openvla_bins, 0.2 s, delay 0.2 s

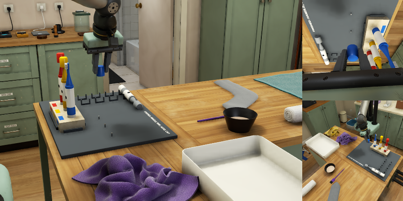R -159 -100 1220, -16 78 60, -88 16 -45, 25. Base. Camera 524, 0 -94 -34

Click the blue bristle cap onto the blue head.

100 115 119 128 128 128 0 128 128 128
